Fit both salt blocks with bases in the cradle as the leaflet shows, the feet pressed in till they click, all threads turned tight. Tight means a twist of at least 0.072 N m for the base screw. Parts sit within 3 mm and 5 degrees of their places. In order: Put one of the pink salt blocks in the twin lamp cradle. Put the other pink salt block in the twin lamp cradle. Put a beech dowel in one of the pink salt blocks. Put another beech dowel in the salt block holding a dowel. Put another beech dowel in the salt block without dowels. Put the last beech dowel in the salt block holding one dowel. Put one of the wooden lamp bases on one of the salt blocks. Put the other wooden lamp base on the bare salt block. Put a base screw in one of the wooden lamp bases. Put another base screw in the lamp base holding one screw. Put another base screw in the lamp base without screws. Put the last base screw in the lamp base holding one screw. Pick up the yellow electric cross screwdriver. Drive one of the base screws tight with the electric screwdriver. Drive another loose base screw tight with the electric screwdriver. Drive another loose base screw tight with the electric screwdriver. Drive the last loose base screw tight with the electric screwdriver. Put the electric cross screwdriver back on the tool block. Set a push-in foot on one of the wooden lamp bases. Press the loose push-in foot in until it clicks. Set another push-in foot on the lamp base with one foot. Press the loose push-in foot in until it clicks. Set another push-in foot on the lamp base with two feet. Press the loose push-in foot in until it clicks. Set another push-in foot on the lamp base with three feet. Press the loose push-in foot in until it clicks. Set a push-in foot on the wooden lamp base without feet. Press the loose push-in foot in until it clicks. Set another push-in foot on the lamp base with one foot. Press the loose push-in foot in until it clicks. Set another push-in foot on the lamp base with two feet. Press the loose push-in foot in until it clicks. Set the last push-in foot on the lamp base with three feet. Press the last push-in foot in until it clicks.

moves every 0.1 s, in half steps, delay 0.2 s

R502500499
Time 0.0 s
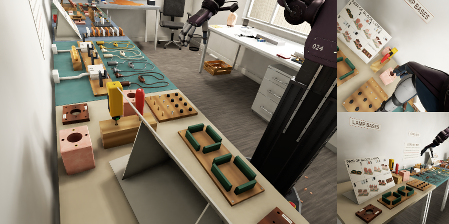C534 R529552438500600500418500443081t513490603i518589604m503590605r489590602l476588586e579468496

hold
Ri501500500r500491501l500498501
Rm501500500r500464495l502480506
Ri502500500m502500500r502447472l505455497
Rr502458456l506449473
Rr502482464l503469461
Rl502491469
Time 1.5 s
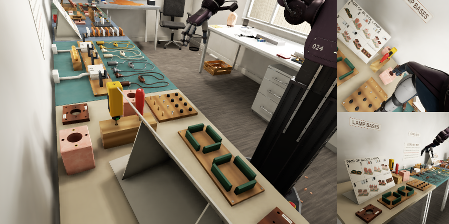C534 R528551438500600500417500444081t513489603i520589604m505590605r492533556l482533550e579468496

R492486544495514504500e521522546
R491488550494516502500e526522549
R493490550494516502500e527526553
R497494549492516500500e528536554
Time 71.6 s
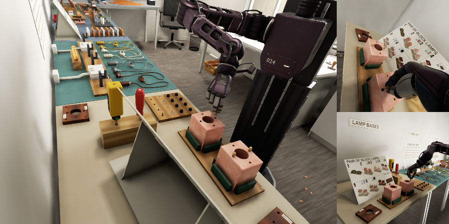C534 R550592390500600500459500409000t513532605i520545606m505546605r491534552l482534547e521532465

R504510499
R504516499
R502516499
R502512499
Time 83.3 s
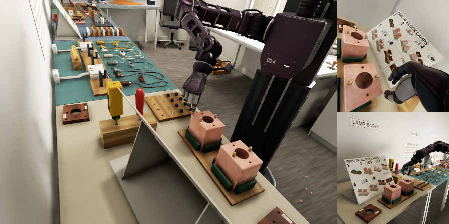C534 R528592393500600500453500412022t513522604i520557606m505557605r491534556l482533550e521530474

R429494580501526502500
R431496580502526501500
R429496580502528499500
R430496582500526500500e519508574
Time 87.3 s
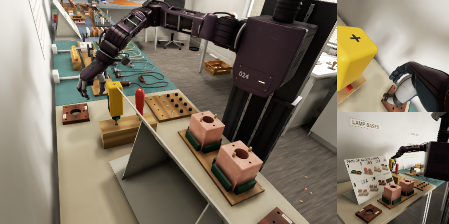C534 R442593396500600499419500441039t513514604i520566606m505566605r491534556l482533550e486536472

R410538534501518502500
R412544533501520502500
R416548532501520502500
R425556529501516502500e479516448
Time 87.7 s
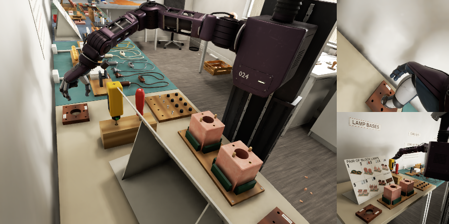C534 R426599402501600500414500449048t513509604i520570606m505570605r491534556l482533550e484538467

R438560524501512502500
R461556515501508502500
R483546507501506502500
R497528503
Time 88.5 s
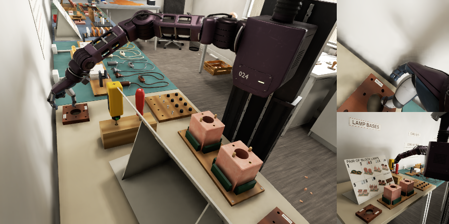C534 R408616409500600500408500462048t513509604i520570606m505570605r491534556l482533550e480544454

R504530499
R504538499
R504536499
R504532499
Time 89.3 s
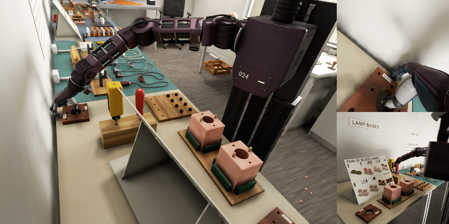C534 R408627409500600500408500461048t513509604i520569605m505570605r491534556l482533550e479550450

R502500499t500505500i500495500m500495500
R502496499
hold
R504496501t500511499i500495499m500496499r500500499l501500499
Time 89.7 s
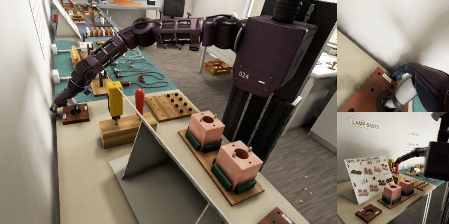C534 R408627409500600500408500461044t513511604i520568606m505567605r491534556l482533550e479550450

Rt501522495i499490498m500491497r500500497l501500498
Rt502524494i499489498m500489497
Rt500491502i501503501m500503502r500500501l500500501
Rt499487502i501505501m500505502
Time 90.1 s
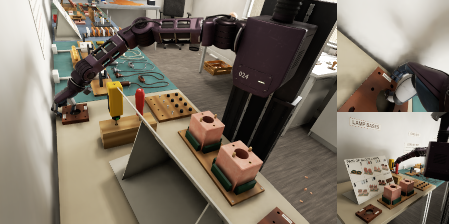C534 R408627409500600500408500462023t513525603i519560604m505560603r492534554l482533549e479550450

Rt499486502
Rt500495500i500502500m500502500
R504496501t500500499
Rt500502500i500499500m500499500
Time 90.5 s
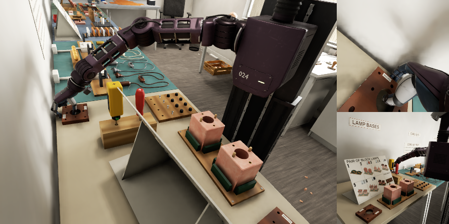C534 R408626409500600500408500462038t512514605i520564605m506564605r492534555l482533550e479550450

hold
Rt500501500
hold
Rt500505500i500495500m500495500
Rt500505500
Rt500505500i500495500m500495500
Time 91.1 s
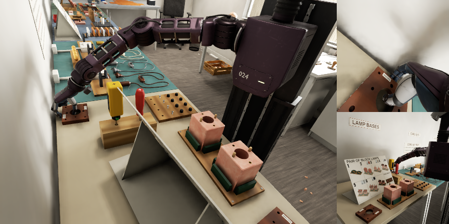C534 R409626409500600500408500462037t513515604i520564605m506564605r492534556l482533550e480550450

Rt500505500i500494500m500495500
Rt500504500i500494500m500495500
Rt500499500i500499500m500494500
Rt500505499i499498499m500498499
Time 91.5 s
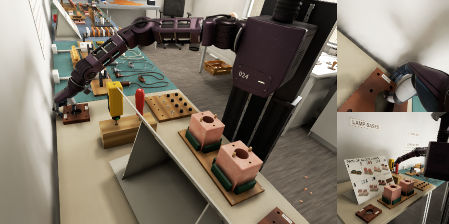C534 R409626409500600500408500462025t513520605i520557606m506558606r492534556l482533550e480550450

Rt501510497i499496498m500498498r500500498l500500498
R504494499t501512497l501500498
R504482499i500495499m499496499r500500497l501500498
R510468499t501509498l501500498
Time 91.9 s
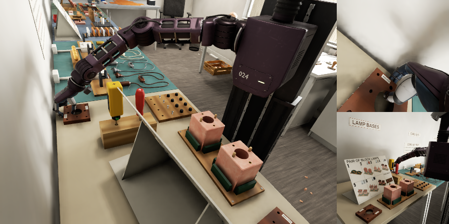C534 R409626409500600500408500462023t513521604i520556605m506557605r492534555l482533549e480550450

R521458500i499494499r500500498
R536450502r500500498l500500498e506462542
R551440504
R555440503t500509498r500500498l500500498
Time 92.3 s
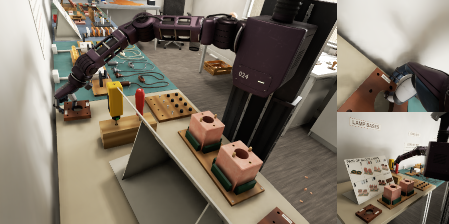C534 R411620409500600500408500462023t513521604i520556605m505556605r492534552l483533547e480547454

R549448503
R534466501r500500498l500501498
R516484499
hold
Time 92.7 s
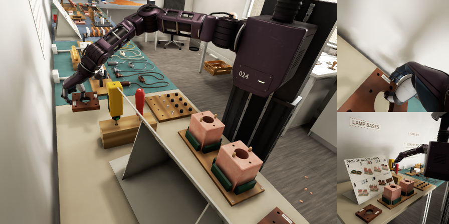C534 R420610410499600500408499462023t512521604i520556605m505556605r492533550l482533545e483540465

Ri500495499r500501499l500501499
hold
hold
hold
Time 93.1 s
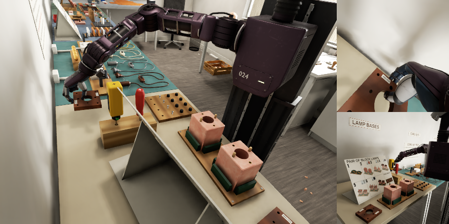C534 R421609410500600500408500462023t512521604i520556605m505556605r492534548l482534543e484540467

Rm500496498r500501499
R502500499
hold
hold
hold
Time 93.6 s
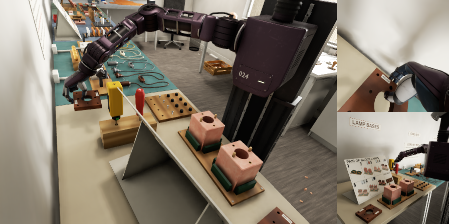C534 R421609410500600500408500462023t512521604i520556605m505556605r492535547l482535543e484540467

B498502499
B492508497
B484516494
B476524490
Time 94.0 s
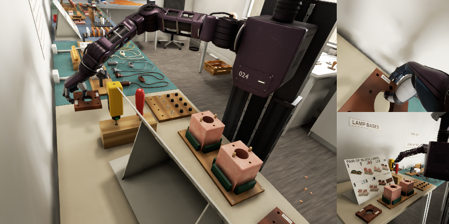C534 R421609410500600500408500462023t512521604i520556605m505556605r492535547l482535543e484540467

B469531486
B463537484
B459541483
B456545481
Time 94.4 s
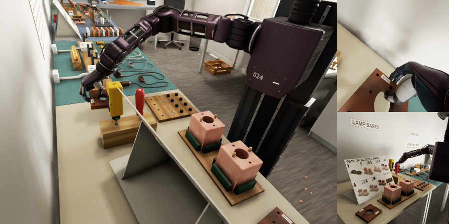C534 R437609416500600500406500465023t512521604i520556605m505556605r492535547l482535543e499540470

B455547480
B455547480
B456545481
B459541483
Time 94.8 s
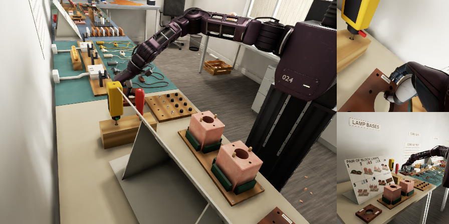C534 R465609425500600500405500470023t512521604i520556605m505556605r492535547l482535543e529540475

B464537485
B471530487
B477523490
B484515493
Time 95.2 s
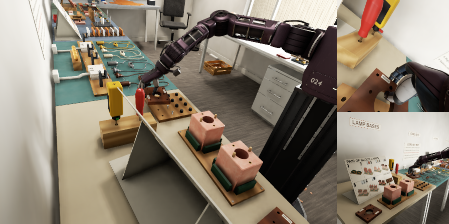C534 R490609431500600500403500475023t512521604i520556605m505556605r492535547l482535543e557540478

B493507497
hold
hold
hold
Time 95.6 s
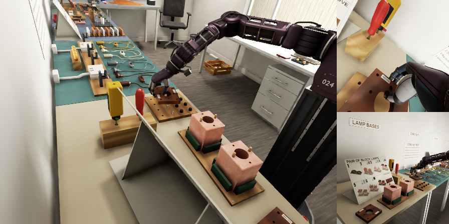C534 R498608433500600500403499477023t512521604i520556605m505556605r492535547l482535543e569540479

hold
hold
hold
hold
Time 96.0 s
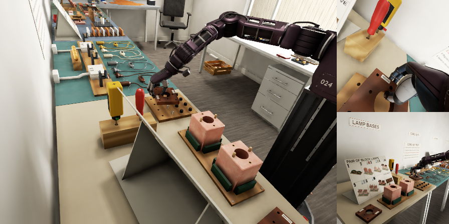C534 R497609433500600500403500477023t512521604i520556605m505556605r492535547l482535543e568540479

R515484481500498500500
R533470462500496500500
R550454440500494500500
R559448429500492500500
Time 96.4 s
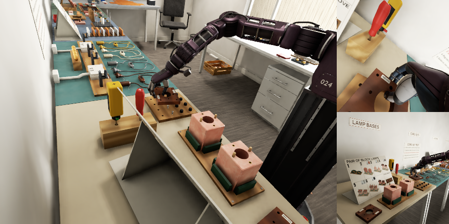C534 R499607431500600500403500476023t512521604i520556605m505556605r492535547l482535543e569540479

R561448422500490500500
R563448420500490500500
R564450419499488498500e487480477
R566452419499488498500e486474473
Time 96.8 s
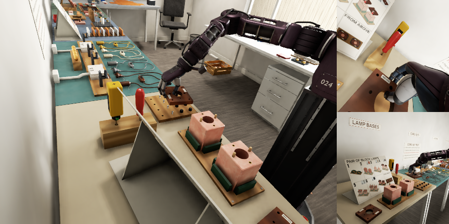C534 R510598417499600500404499470023t512521604i520556605m505556605r492535547l482535543e569537480

R566456419501488498500
R568460416502488499500
R568468416500488500500
R566478419499488498500
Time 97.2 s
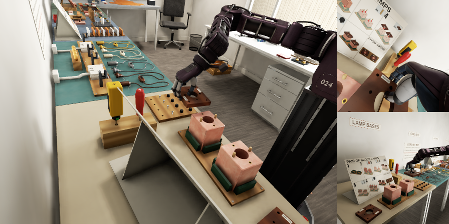C534 R523589401500600500407500463023t512521604i520556605m505556605r492535547l482535543e566533474

R556498432499492498500
R542516449500494500500e485494454
R525534470500496500500
R513536486
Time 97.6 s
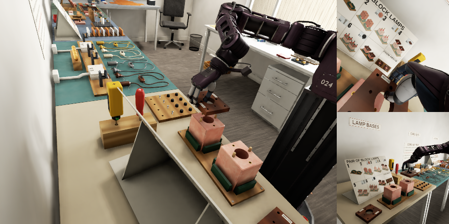C534 R534586386500600500410500457023t512521604i520556605m505556605r492535547l482535543e562530464

R505526496t502510498i499494498m500497499r499501500
hold
hold
hold
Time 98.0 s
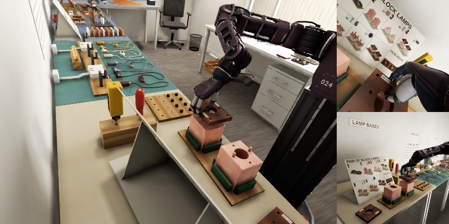C534 R536592383500600500410500456023t512520604i520556605m505556605r491536547l482535543e560532460

R499504498499500496500
R497512497500502492500
R497518497
R499520496501502496500
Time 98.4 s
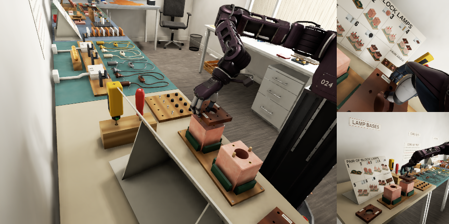C534 R536593383502600499410501456023t513520604i520556605m505556605r491536547l482535543e560532460

R501514498
hold
hold
hold
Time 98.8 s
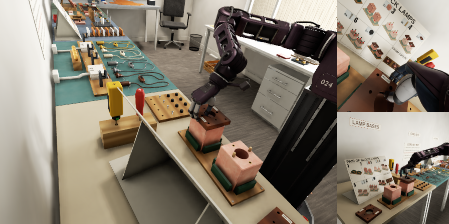C534 R535596382505600500410504457023t513520604i520556605m505556605r491536547l482535543e560533458

hold
R502508501
R502516501
R502514499
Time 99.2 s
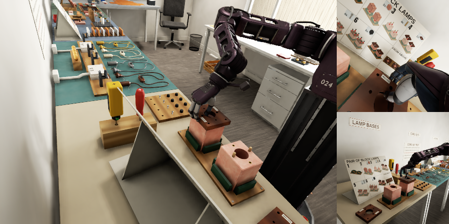C534 R535596382505600500410504457023t513520604i520556605m505556605r491536547l482535543e560533458

hold
hold
hold
hold
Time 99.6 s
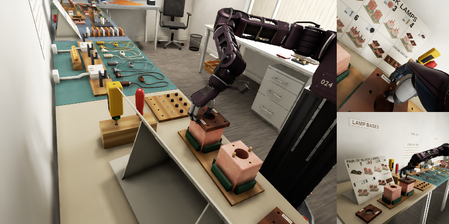C534 R535599382505600500410504457023t513520604i520556605m505556605r491536547l482535543e559535458

hold
R502500499t500506499i499497500m500498500
Rt500501500i500499500m500499500
Rt500498500i500502500m500502500
Rt500496500i500504500m500504500
Rt500491500i500510500m500510500r500500501l500500501
Rt500490500i500512500m500511500l500499503
Rt500493500r500498505l500499502
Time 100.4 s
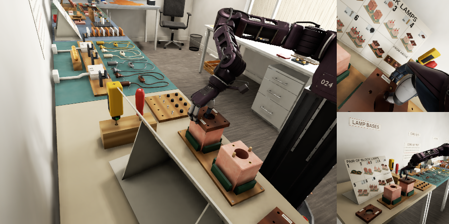C534 R535599382505600500410504457028t512518605i520558605m505558605r491536547l482535543e559535458

Rm500504500r500499503l501499504
Rr501498504
Rr501499503l500500503
R502490499
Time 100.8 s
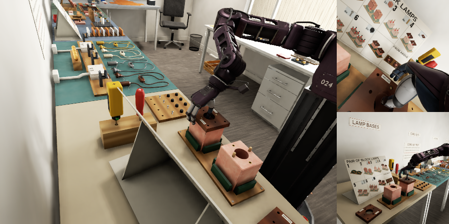C534 R535599382505600500410504457048t512509605i520569605m505569605r491534551l482534546e559535458

R502470499r500500502
R505458495l501499501
R511462487l501499501
R518472470500498500500e496482478
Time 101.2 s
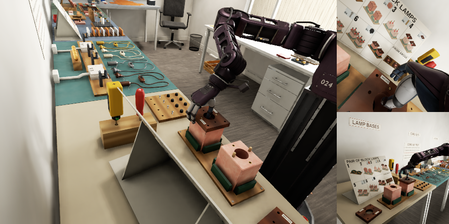C534 R535597382505600500410504457049t512508605i520570605m505569605r492533554l482534549e560534459

R530478450e492482457
R540484428500498500500e489482432
R550488411501496502500e490486413
R554492404501496502500e494488404
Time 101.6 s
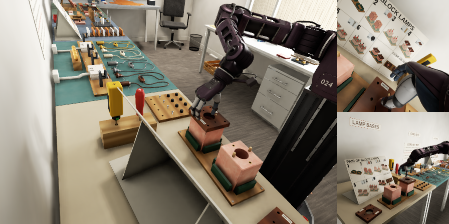C534 R538591377505600500410504456049t512508605i520570605m505569605r492533555l482533550e559530454

R557496401501496502500e500492396
R557498401499494502500e509480393
R555502401499494502500e518480393
R555506401499494502500e523490396
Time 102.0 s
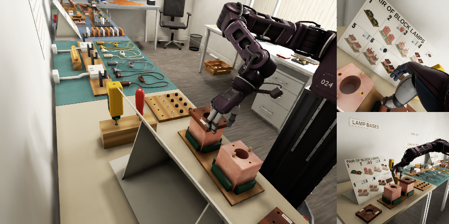C534 R548589359504600500411504454049t512508605i520570605m505569605r492533555l482533550e557528435

R556510403499494502500
R556514403499494502500
R556518405499494502500
R554522406499494502500e543522409
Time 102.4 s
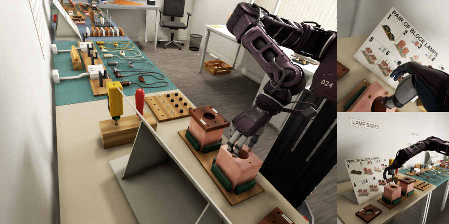C534 R558590339502600500413502450049t512508605i520570605m505569605r492533555l482533550e561526414

R554528406499494502500e551524409
R553536408
R552548412499496502500
R545558423499494502500
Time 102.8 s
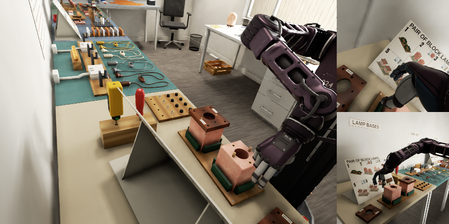C534 R568595320501600500415501447049t512508605i520570605m505569605r492533555l482533550e569530395

R536570438
R525572457e540614472
R514566477498498501500e524608495
R501552496e512574507
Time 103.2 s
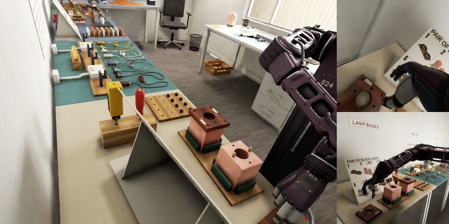C534 R577606304501600500417501445049t512508605i520570605m505569605r492533555l482533550e581541380

R498526501
R501508502
hold
hold
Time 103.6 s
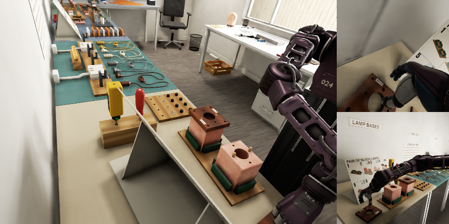C534 R579616301501600500417501444049t512508605i520570605m505569605r492533555l482533550e585557380

hold
hold
R501498502
hold
R501498502
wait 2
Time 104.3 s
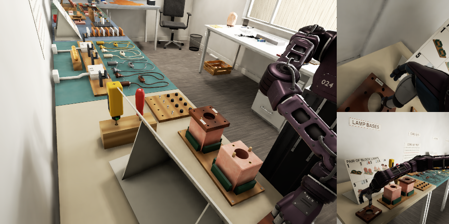C534 R579616301500600500417500444049t512508605i520570605m505569605r492533555l482533550e585557380

R499516498501500502500
R499532496e516534498
R501540498e519546501
R500538500e517544501
R501534502e513532503
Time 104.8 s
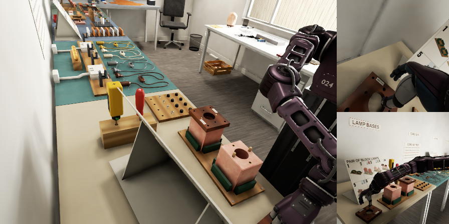C534 R578619300500600500417500444049t512508605i520570605m505569605r492533555l482533550e586559379

R502530501
R502518499
hold
hold
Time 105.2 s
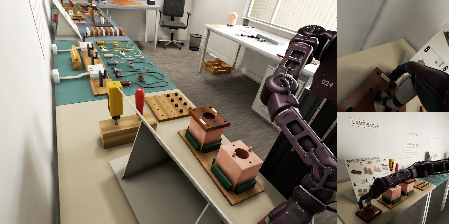C534 R578626300500600500417500444049t512508605i520570605m505569605r492533555l482533550e589566380

R502500501t501505500i500495500m500495500
R502498499
R500496500i500495500
Rt500501500i500499500m500499500
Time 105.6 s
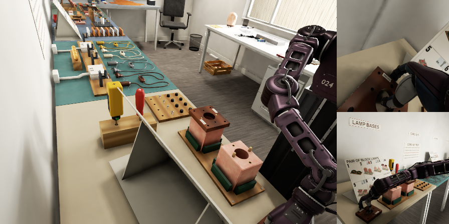C534 R578627300500600500417500444048t512508605i520569605m505569605r492533555l482533550e589566380

Rt501512498i499494499m500495499r500500499l500500499
Rt501523495i499489498m500489497r500500498l500500498
Rt500504500i500498500m500498500r499500500l500500501
Rt499495501i501503501m500500501r500500501
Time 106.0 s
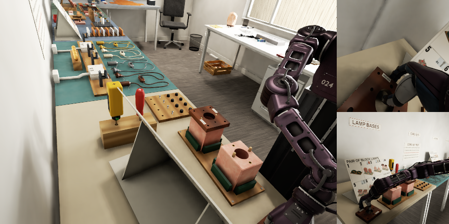C534 R578626300500600500417500444037t513514604i520563605m505564605r492533555l482533550e589566380

Rt500499501i500500501l500500501
Rt500506499i500496500m500497500r500501498l500500498
Rt501508498m500496499r500500497l501500498
Rt500507499i500496499m500496499l501500498
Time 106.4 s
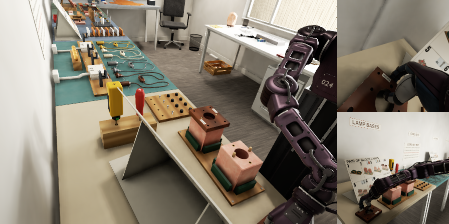C534 R578626300500600500417500444029t513519604i520561605m505560605r492533555l482533550e589566380

Ri500496499m500496499r500500498l501500498
R502492501r500500498
R502476501t501507498m500496499r500500498l500500498
R501454502500502500500t501508498i499496499r500500498l500500498
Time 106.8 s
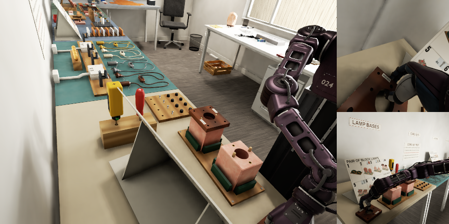C534 R578626300500600500417500444024t513522604i520559605m505559605r492533552l483533547e589566380

R499434504r500500498
R494418514500504500500
R488406524500506500500r500501498l500501499e456440521
R482404538500506500500e448416523
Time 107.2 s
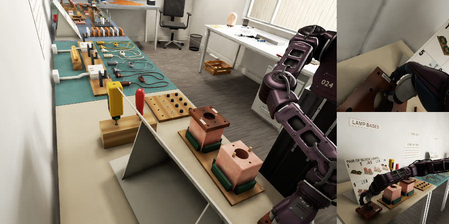C534 R578619301500600500417499444023t513522604i520558605m505558605r492533550l483533545e586563381

R475410551502506499500e447400532
R469422565502506499500e445396547
R461434575502508499500t500508498r499501499l500501499
R456448585502508499500e456402566
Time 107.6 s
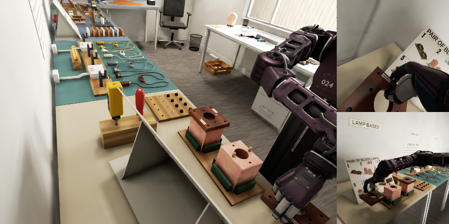C534 R574601307499600499415499448023t513522604i519558605m505558605r492534548l482534544e576548386

R453462590502508499500e466396570
R451474593502508499500e475402572
R452486595501508498500e476432575
R454498588501506498500e476460575
